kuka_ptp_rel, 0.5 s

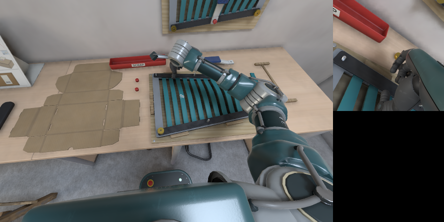R joints 61 34 -65 94 35 -80 60, 631 -97 41, -1 0 -100, 99 -12 -1, 23, tips 17 20 106, 17 73 107, 6 44 74, -10 40 66, -21 39 60. Torso joints 600. Base. Head -6 60. Camera 120 -9 535, 49 -5 -87, -10 -100 0

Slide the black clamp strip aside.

PTP_REL {A1 -1.72, A2 0.07, A3 -0.44, A4 -1.14, A5 -1.72, A6 2.48, A7 0.19}
GRIP(23.0)
